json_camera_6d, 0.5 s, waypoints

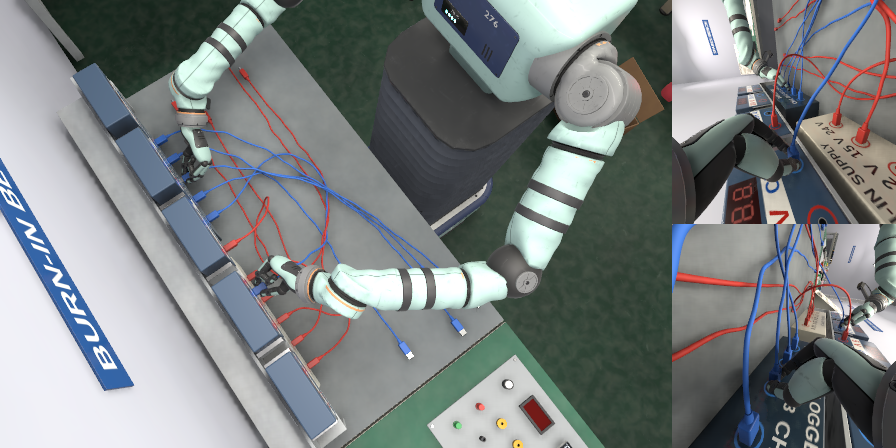R -331 -107 1106, -58 66 47, 66 72 -20, 1, tips 18 30 103, 13 50 105, 6 38 52. L -139 118 929, -66 53 54, 52 83 -19, 2, tips 14 -30 104, 14 -50 106, 5 -38 53. Base. Camera 1094, 1 -26 -97
{"right": {"position": [-0.331, -0.107, 1.106], "rotation": [0.471, -0.195, 0.860, 0.662, 0.722, -0.199], "gripper": 0.001, "thumb": [0.018, 0.030, 0.103], "index": [0.013, 0.050, 0.105], "middle": [0.006, 0.038, 0.052]}, "left": {"position": [-0.139, 0.118, 0.929], "rotation": [0.549, -0.154, 0.822, 0.518, 0.834, -0.189], "gripper": 0.002, "thumb": [0.014, -0.030, 0.104], "index": [0.014, -0.050, 0.106], "middle": [0.005, -0.038, 0.053]}, "base": [0.000, 0.000, 0.000]}

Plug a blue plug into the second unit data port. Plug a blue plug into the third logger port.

{"right": {"position": [-0.331, -0.107, 1.110], "rotation": [0.473, -0.192, 0.860, 0.659, 0.724, -0.201], "gripper": 0.006, "thumb": [0.018, 0.027, 0.104], "index": [0.013, 0.054, 0.105], "middle": [0.006, 0.038, 0.052]}, "left": {"position": [-0.136, 0.120, 0.933], "rotation": [0.548, -0.157, 0.822, 0.521, 0.832, -0.189], "gripper": 0.006, "thumb": [0.014, -0.028, 0.104], "index": [0.014, -0.053, 0.106], "middle": [0.005, -0.038, 0.053]}, "base": [0.001, 0.000, 0.000]}
